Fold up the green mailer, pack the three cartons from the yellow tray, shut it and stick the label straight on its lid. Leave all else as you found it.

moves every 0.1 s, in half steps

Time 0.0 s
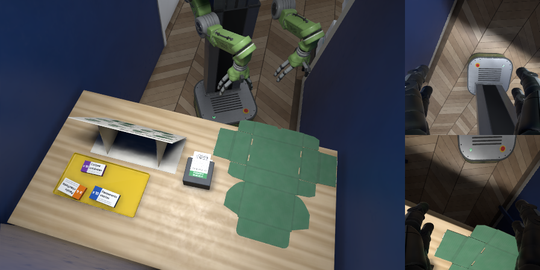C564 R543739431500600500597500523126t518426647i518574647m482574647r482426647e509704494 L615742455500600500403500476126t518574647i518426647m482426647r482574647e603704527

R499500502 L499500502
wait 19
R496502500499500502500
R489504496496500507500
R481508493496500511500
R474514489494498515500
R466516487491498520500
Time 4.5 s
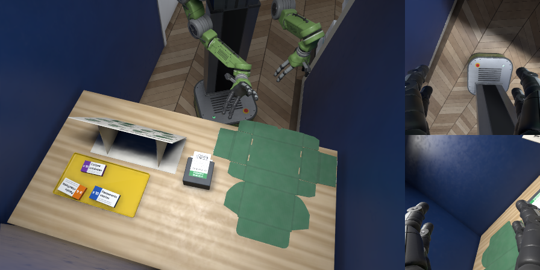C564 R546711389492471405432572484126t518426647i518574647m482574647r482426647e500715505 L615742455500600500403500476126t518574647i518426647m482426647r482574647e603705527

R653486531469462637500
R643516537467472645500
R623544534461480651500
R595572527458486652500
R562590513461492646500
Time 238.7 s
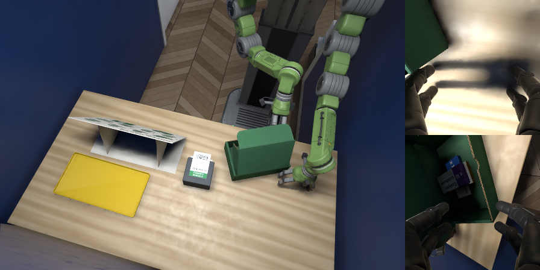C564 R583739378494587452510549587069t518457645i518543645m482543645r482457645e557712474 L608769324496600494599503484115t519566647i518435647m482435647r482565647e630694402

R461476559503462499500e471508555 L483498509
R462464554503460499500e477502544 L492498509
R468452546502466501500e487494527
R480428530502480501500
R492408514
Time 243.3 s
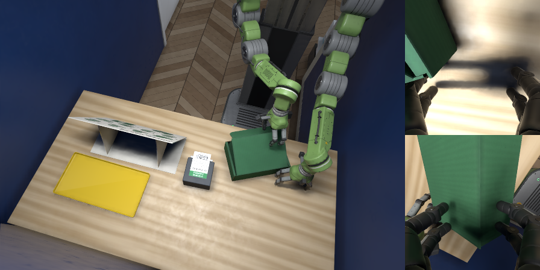C564 R579735366504598480483520596070t518457645i518544645m482544645r482457645e560699450 L605769325495600494599503484115t519566647i518435647m482435647r482565647e630694403

R501496482
R502496480
R504496481i500498501
R504498481498498499500m500497501
R502504485 Li500499500
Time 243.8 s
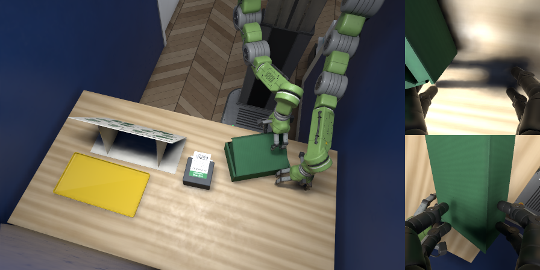C564 R580734361504598480482520596072t518457645i518545646m482545645r482457645e561697445 L605769325495600494599504484114t519566647i518435647m482435647r482565647e630694402

R502512489i500496500
R501516494m500495500
R502518497i500495500m500494500 Li500499499
R501514498i500494500
Rm500493500 Li500498499
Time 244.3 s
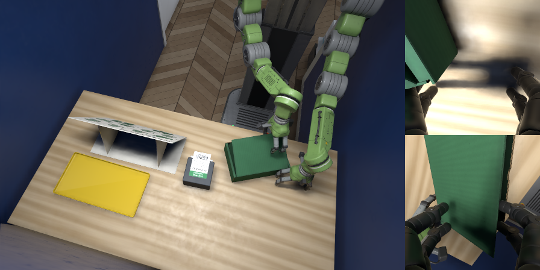C564 R580738360504598480482520596072t518457645i518545645m482545645r482457645e561698444 L605769325495600494599504484113t519565647i518436647m482435647r482565647e630694402

Ri500494500
Ri500494500m500493500 Li500497499
R501504503i500493500m500493500
R497514505506500501500m500493500 Li500496499
R495528509512500503500m500493500
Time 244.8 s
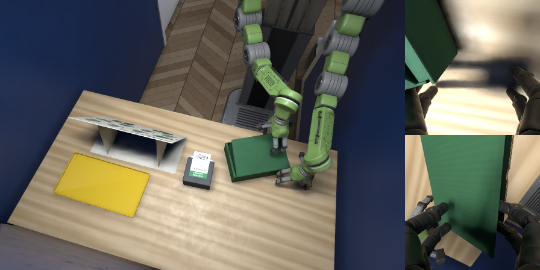C564 R580739360503599484482517597069t518457645i518542645m482543645r482457645e561698444 L606769325496600494599503485114t519565647i518435647m482435647r482565647e630694402

R497536510515500502500
R497536512512500503500
R495530520
R495530529504500500500i500497500r500502500
R494530531506500501500t501500501m500496500 Li500497499
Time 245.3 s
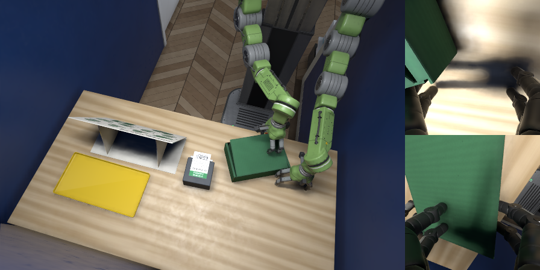C564 R579746364502599490482511598071t518455645i518542646m482542646r482452645e561699444 L606769325495600494599504484115t519565647i518434647m482435647r482565647e630694402

R494528527508500502500r500507501
R496530519t500504501i500497500m500497500r500509501
R498526511i500501499m500500499r500508500 L502498501t500497500i500503500m500503500r500498500
R499516506t500501500i500503500m500503500r500508500 L517490494t500492500i500509501m500508500r500492500
R500502504t500500499i500504500m500504500r500507500 L533478487t500489500i500513501m500512500r500488500
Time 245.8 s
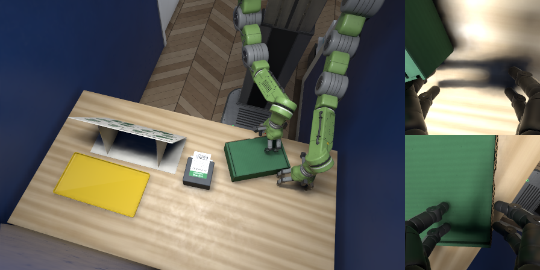C564 R578752367501600493482507598068t519458646i518541645m482541645r482457645e561701446 L608768324496600494599503484105t519560647i518439647m482440647r482560647e630694402

R498476503 L542454487t500491500i500513500m500512500r500489500
R495444504t500502496i500498496m500499496r500504496e500486488 L543432497t500494500i500511500m500512500r500489500
R471416506t500506492i500492489m500492489r500506489e491474492 L545414505t500496500i500512499m500512497r500488498e512490503
R446412510t500511487i500488486m500488486r500508486 L542406511t500495500i500512494m500512492r500488494
R454440508t500510489i500489490m500489490r500508490 L542402511t500493499i500512489m500513486r500488488
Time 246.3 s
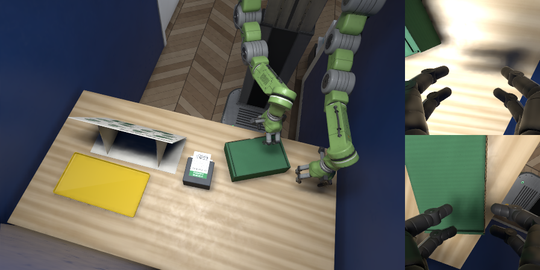C564 R571736368501600492482508598048t519467634i518532633m482532633r482469633e559697446 L619749324495600493599504484074t519549647i518459643m482461641r482540643e636691404

Rt500507494i500490495m500490495r500508495 L538410510t500492497i500512486m500512487r500488486
R496498502i500498499m500498499r500502499 L527442506t500491493i500511490m500511492r500489490
Rt500503500i500496500m500496500r500504500 Lt500491490i500511495m500508497r500490496
Rt500500502i500498499m500498499r500501499 Lt500488487i500503498m500504499r500497499
Rt500501501i500489496m500489496r500511496 L499496502500500500500t500489491i500504500m500503500r500496500
